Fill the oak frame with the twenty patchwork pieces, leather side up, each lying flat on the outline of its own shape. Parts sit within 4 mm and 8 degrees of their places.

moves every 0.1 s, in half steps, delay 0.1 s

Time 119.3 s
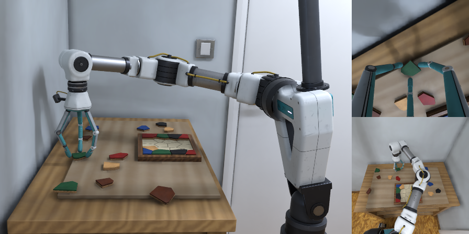C515 R431617549500600500579500562051t500468700i527516699m472516700e500554605

hold
hold
hold
Rt500505500i496498500m505498500
hold
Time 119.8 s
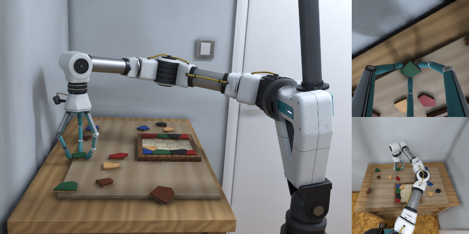C515 R431618549500600500579500562051t500469700i527516699m472516700e500554605

Rt500505500i496497500m505497500
Rt500505500i496497500m505497500
Rt500505500m501499500
Rt500503499i496498499m505497499
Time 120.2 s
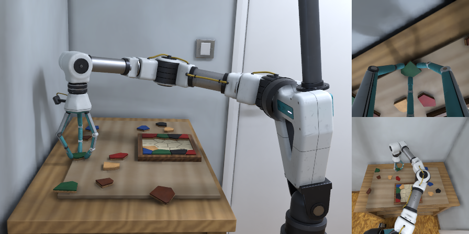C515 R431618549500600500579500562040t500474700i523513700m477513700e500554605

Rt500504498i495497498m506496497
Rm507496498
R503486499m506496498
R503466499i495498499m505497499
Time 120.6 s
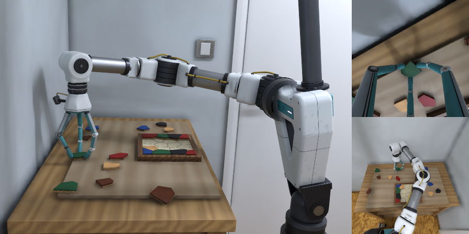C515 R431618549500600500579500562039t500475699i523513699m478513699e500554605

R516446503499508502500
R540436514500522500500e519472532
R572444531500544500500e534472565
R603460551500564500500e548488593
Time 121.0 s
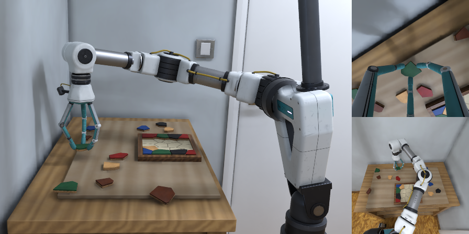C515 R435609551500600499583501555039t500475699i523513699m477514700e501551607

R627480561500578500500e563500611
R638492565501584498500e574508615
R640496566499586497500
R641496564499588497500
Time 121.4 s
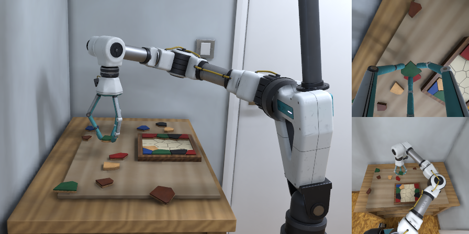C515 R456606562499600500599501511039t500475699i523513699m477514700e512549626

R641498564499588497500
R641498564501588498500
R640498566501586496500
R640498566499586496500
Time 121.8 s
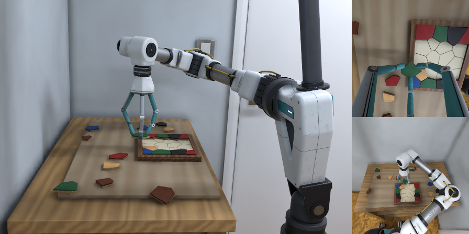C515 R481606574498600500591502458039t500475699i523513699m477514700e528551644

R638498565499586497500
R640498566499588497500
R626502557501580498500t500503500i494498499
R602512546501564496500
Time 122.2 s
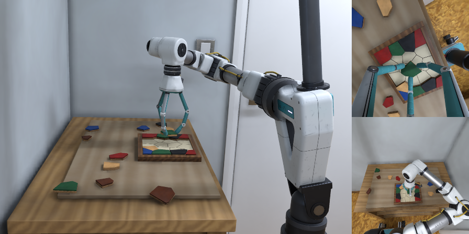C515 R506606586498600500556501417039t500475699i523513699m477514700e549556658

R570522531501544496500
R537530515
R514524503
R503514499
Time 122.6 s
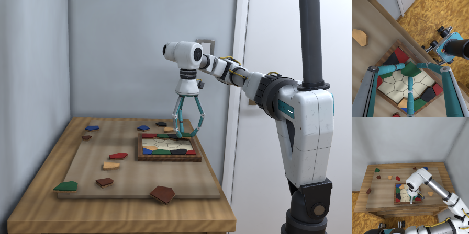C515 R517610592499600500534500406039t500475699i523514699m477513700e563560663

hold
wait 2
R503498499
R502500501
R502502501
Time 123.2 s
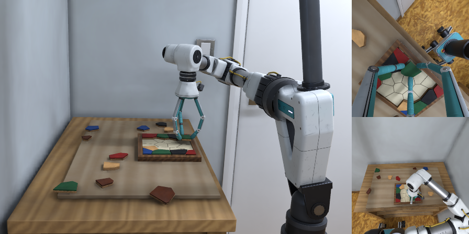C515 R517611592500600500534500406039t500475699i523514699m477513700e564560663

R502504501
R503504499
R503504499
hold
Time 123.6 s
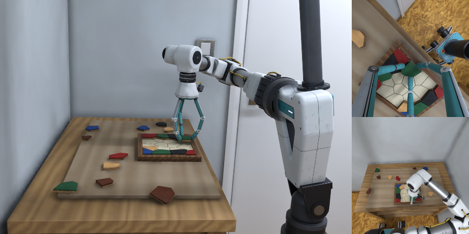C515 R517612592500600500534500406039t500475699i523514699m477513700e564560664

hold
hold
Rt500501499i497499499m503499499
Rt500499500i500499500m501500500
Ri501500500m499500500
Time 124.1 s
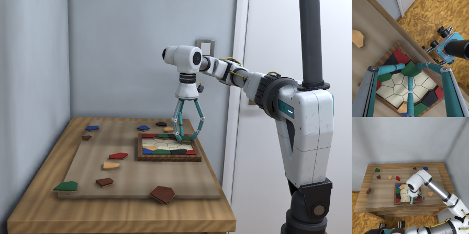C515 R517613592500600500534500406040t500475699i523514699m477514700e564561664

Rt500498500i501501500m498501500
Rt500498500i502502500m498501500
Rt500497500i502502500m498501500
Rt500495500i503502500m497502500
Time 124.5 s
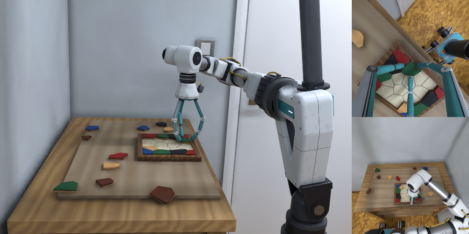C515 R517613592500600500534500406044t500473699i525515699m475515700e564561664

Rt500494500
Rt500497500i502500500
Ri501500500
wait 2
R501478496t500502500i497498499m503498499
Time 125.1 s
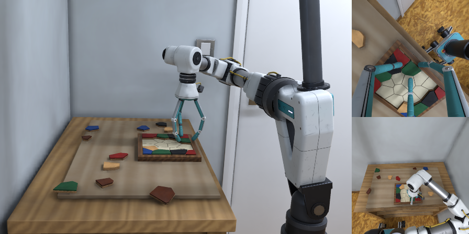C515 R517613592500600500534500406052t500467699i528516699m472516700e564561664

R500460494500496500500t500507499i490494498m510494498
R488456475500484500500t500513497i483490495m517490495
R473464450500468500500t500499501i503502501m497502501
R451478415500444500500e401462461
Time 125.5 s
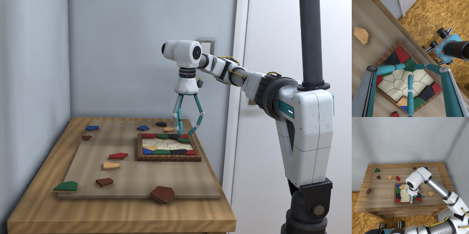C515 R516607590500600500539500408026t500477697i515509696m485509696e562559663

R437490389500426500500e379454441
R428496373500414500500t500498500e368458424
R425498368499412502500
R425498368499410502500
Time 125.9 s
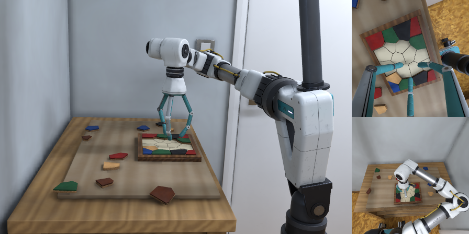C515 R504605571501600500576500435049t500469700i526515699m473516700e540552652

R425498368499412502500
R425498370499412502500
R425498370497410501500e410490388
R427498369497410501500
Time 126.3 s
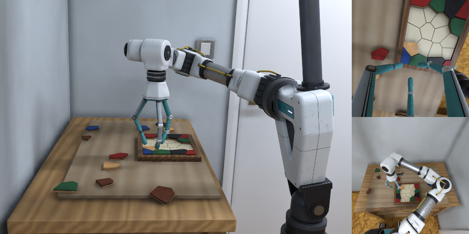C515 R490606547500600501599500484049t500469700i526515699m473516700e517548633

R427498369497410501500
R427498371499410502500
R425498370499410502500
R425496370499410502500
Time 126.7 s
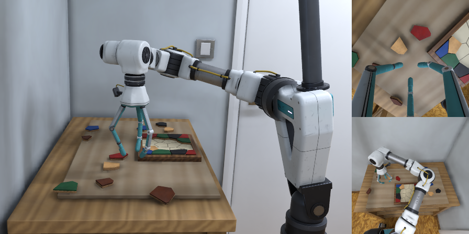C515 R476606524501600500592499540049t500469700i526515699m473516700e503547610

R428500373497414503500
R438518393497426503500
R454534418497444503500
R473542455499466502500
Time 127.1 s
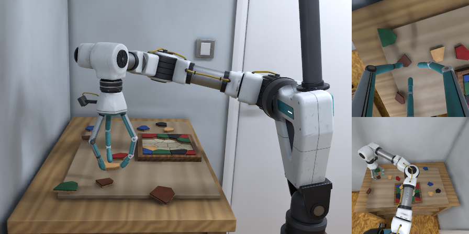C515 R464607502501600500561499579049t500469700i526515699m473516700e496548586

R490536482
R499520496
hold
hold
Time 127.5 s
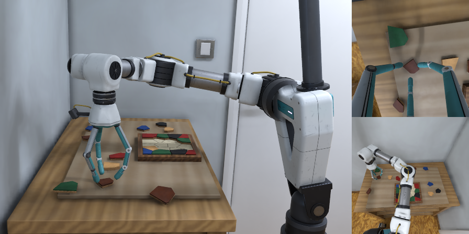C515 R461613499501600500552500585049t500469700i526515699m473516700e494551580

hold
R502502501
R501506503
R501514503
R502518501
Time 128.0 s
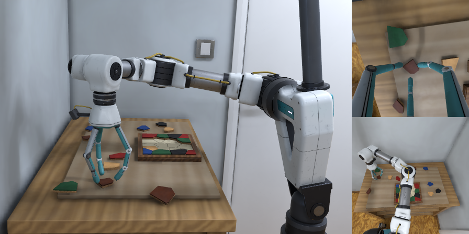C515 R461614499501600500553500585049t500469700i526515699m473516700e494552581

R503518499
R503512497
hold
hold
